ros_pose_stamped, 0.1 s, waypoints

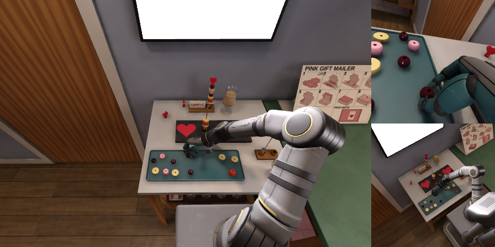R 405 137 18, -33 26 -91, 61 79 0, 9, tips 13 25 104, 13 56 105, 5 37 58. Base. Head -1 50. Camera 17 158 696, 65 -1 -76, -1 -100 0
pose: {position: {x: 0.4047, y: 0.1375, z: 0.0181}, orientation: {x: -0.318, y: -0.923, z: -0.069, w: 0.205}}
gripper: {position: 0.0090}
thumb: {thumb_x: 0.0128, thumb_y: 0.0247, thumb_z: 0.1044}
index: {index_x: 0.0130, index_y: 0.0556, index_z: 0.1050}
middle: {middle_x: 0.0050, middle_y: 0.0368, middle_z: 0.0580}
base: {forward: 0.0000, left: 0.0000, turn_left: 0.000}
head: {pan: -0.012, tilt: 0.865}

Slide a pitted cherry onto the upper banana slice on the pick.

pose: {position: {x: 0.4048, y: 0.1375, z: 0.0179}, orientation: {x: -0.318, y: -0.923, z: -0.069, w: 0.205}}
gripper: {position: 0.0000}
thumb: {thumb_x: 0.0129, thumb_y: 0.0305, thumb_z: 0.1033}
index: {index_x: 0.0138, index_y: 0.0498, index_z: 0.1039}
middle: {middle_x: 0.0050, middle_y: 0.0368, middle_z: 0.0555}
base: {forward: 0.0002, left: -0.0005, turn_left: -0.001}
head: {pan: -0.016, tilt: 0.865}
